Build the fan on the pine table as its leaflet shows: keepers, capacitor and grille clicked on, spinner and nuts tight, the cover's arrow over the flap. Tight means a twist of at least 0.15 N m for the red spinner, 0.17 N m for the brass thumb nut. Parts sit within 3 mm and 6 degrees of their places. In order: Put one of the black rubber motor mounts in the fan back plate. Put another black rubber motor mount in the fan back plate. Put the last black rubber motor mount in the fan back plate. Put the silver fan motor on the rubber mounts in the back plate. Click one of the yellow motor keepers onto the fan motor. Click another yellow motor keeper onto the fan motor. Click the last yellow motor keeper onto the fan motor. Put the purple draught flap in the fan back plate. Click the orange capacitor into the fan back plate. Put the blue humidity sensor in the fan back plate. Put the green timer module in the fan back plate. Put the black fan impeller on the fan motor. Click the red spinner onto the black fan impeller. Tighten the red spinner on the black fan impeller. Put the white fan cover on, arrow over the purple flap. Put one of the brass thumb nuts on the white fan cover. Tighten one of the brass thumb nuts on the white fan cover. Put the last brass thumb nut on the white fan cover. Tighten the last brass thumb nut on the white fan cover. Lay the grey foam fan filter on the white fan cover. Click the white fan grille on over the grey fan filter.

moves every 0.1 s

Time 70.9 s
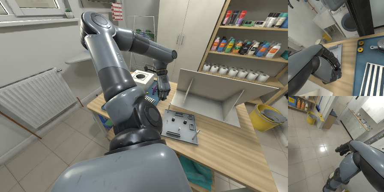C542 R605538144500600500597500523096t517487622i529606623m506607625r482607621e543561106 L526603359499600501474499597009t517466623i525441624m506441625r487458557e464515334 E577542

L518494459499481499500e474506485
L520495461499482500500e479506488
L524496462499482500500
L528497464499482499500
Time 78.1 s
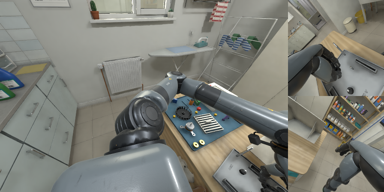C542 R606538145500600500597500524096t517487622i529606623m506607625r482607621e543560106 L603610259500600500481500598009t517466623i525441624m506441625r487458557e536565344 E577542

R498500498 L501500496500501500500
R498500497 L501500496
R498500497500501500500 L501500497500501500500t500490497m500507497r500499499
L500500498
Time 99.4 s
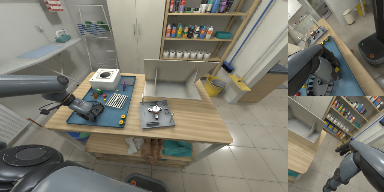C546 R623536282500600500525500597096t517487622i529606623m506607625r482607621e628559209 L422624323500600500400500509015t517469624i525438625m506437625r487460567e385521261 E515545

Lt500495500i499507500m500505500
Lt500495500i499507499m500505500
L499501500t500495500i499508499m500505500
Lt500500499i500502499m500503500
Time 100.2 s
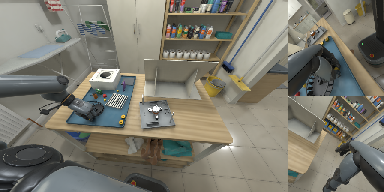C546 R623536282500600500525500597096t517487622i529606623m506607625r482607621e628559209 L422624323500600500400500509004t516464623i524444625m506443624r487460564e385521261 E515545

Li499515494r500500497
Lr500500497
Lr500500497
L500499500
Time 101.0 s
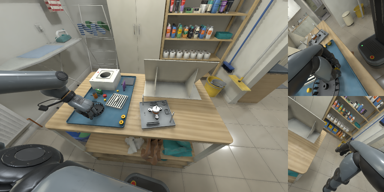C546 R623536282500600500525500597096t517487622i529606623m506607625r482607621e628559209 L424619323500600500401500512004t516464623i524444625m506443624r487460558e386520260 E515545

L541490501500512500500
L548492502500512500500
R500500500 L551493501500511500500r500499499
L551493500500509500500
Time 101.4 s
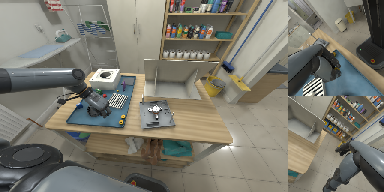C546 R623536282500600500525500597096t517487622i529606623m506607625r482607621e628559209 L447614323500600500405500531004t516464623i524444625m506443624r487458557e384525266 E515545

L551493500500507499500
L551494500500506499500
L551494501500504499500
L551494501500503500500
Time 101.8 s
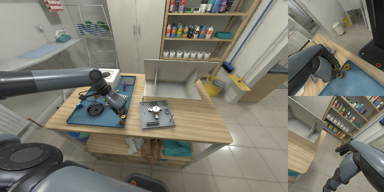C546 R623536282500600500525500597096t517487622i529606623m506607625r482607621e628559209 L470611324500600499408500539004t517464623i524444625m506443624r487458557e385537279 E515545

L551495501501502500500e512525534
R500500500 L551495501
L551495501
L551497501500498499500
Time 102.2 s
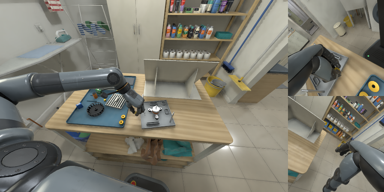C546 R623536282500600500525500597096t517487622i529606623m506607625r482607621e628559209 L492609324499600500408499540004t517464623i524444625m506443624r487458557e392548295 E515545

L552498501500496499500
L551499501500495499500
L547502501501494499500
L542506501501493499500
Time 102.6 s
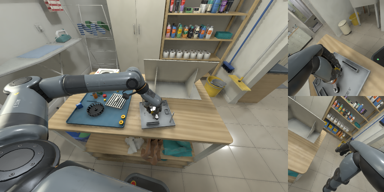C546 R623536282500600500525500597096t517487622i529606623m506607625r482607621e628559209 L512609324499600500406499534004t517464623i524444625m506443624r487458557e405557308 E515545

L528511501500494499500e520508513
L515514500500496499500
L505510501
hold
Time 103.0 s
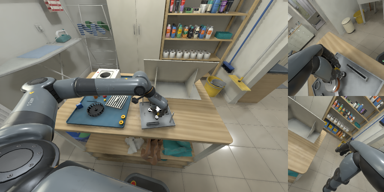C546 R623537282500600500525500597096t517487622i529606623m506607625r482607621e628560209 L520614325500600500404500528004t517464623i524444625m506443624r487458557e412561312 E515545

L499500500
R500500500 L500500500500499500500
L500500500
hold
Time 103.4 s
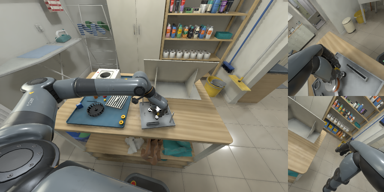C546 R623537282500600500525500597096t517487622i529606623m506607625r482607621e628560209 L520614325500600500404500528004t517464623i524444625m506443624r487458557e411561312 E515545

L500500500501500499500
L499501500501500496500
L497502500501500493500
L495504500501500491500
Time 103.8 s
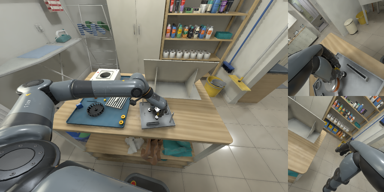C546 R623537282500600500525500597096t517487622i529606623m506607625r482607621e628560209 L520615325507600501404507528004t517464623i524444625m506443624r487458557e409561310 E515545

L496504499502500491500
L497504500501500493500
L498505500501500495500
L499507500
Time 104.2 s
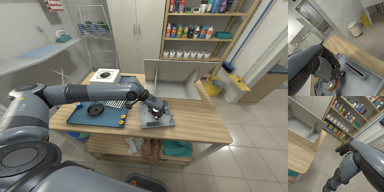C546 R623537282500600500525500597096t517487622i529606623m506607625r482607621e628560209 L519617325517598503405515528004t517464623i524444625m506443624r487458557e404563306 E515545

L500506500
L500504500
hold
hold
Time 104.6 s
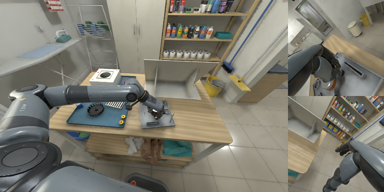C546 R623537282500600500525500597096t517487622i529606623m506607625r482607621e628560210 L519618325517598503405515528004t517464623i524444625m506443624r487458557e404564306 E515545

hold
L500503500
L500505500
L500506500
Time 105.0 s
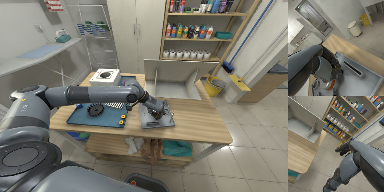C546 R623537282500600500525500597096t517487622i529606623m506607625r482607621e628560209 L519620325517599503405515528004t517464623i524444625m506443624r487458557e404565306 E515545

L499506500
hold
hold
hold
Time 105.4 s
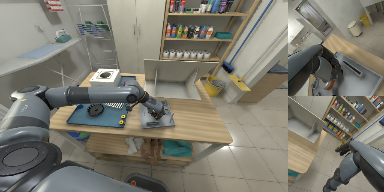C546 R623537282500600500525500597096t517487622i529606623m506607625r482607621e628560210 L519620325517598503405516528004t517463623i524444625m506442624r487458557e404565306 E515545

L500502500
L500499499
L499498499
L500497500
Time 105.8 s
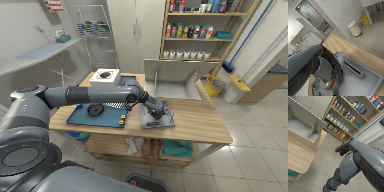C546 R623537282500600500525500597096t517487622i529606623m506607625r482607621e628560209 L519619324517599503405515528004t517463623i524444625m506442624r487458557e404565306 E515545

hold
hold
hold
hold
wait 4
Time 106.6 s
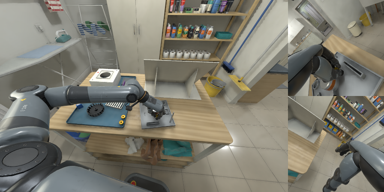C546 R623537282500600500525500597096t517487622i529606623m506607625r482607621e628560209 L519619325517599503405515528004t517463623i524444625m506442624r487458557e404564306 E515545

L501500500
L501501501
hold
L500501500
hold
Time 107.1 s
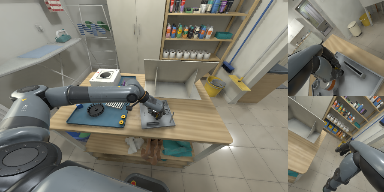C546 R623537282500600500525500597096t517487622i529606623m506607625r482607621e628560209 L519619325517599503405515528004t517463623i524444625m506443624r487458557e404565306 E515545

L501501499
hold
L502500499t502475489r500499500
L502500500
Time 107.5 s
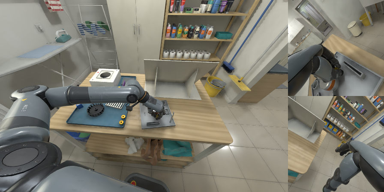C546 R623537282500600500525500597096t517487622i529606623m506607625r482607621e628560209 L520619324517599503405515528004t517464623i524444625m506443624r487458557e404565306 E515545

hold
L501501501
hold
L500502500
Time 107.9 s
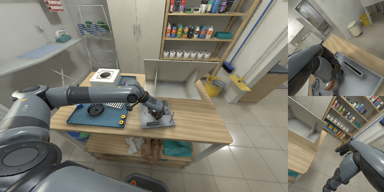C546 R623537282500600500525500597096t517487622i529606623m506607625r482607621e628560209 L520619325517599503405515528003t517464623i524444625m506443624r486457557e405565306 E515545

R501500500 L500503500
L500505500
L500507500
hold
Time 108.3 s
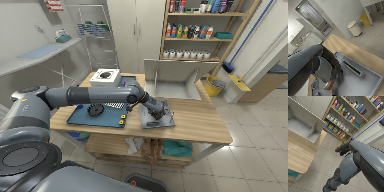C546 R623537282500600500525500597096t517487622i529606623m506607625r482607621e628560210 L519620325517598504405516528003t517463623i524445625m506442624r486457557e404565306 E515545

hold
hold
L501503500
L501500500
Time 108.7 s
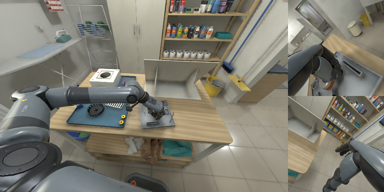C546 R623537282500600500525500597096t517487622i529606623m506607625r482607621e628560210 L519620325517598503405515528003t517463623i524445625m506442624r486457557e404565306 E515545

L501499500
L501498500
hold
L501498500
